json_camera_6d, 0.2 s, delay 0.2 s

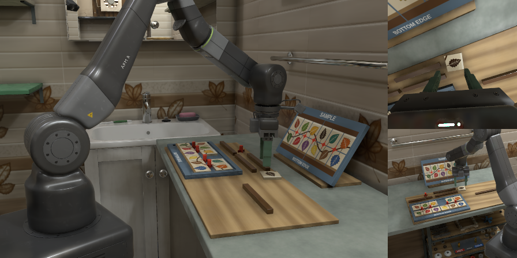R 199 82 1019, 0 98 22, -6 22 -97, 58. Base. Camera 1215, -1 -98 -22
{"arm": {"position": [0.199, 0.082, 1.019], "rotation": [0.998, 0.011, -0.060, -0.061, 0.220, -0.974], "gripper": 0.058}, "base": [0.000, 0.000, 0.000]}

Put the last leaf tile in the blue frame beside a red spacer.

{"arm": {"position": [0.215, 0.095, 1.012], "rotation": [0.999, -0.016, 0.039, 0.042, 0.219, -0.975], "gripper": 0.058}, "base": [0.000, 0.000, 0.000]}
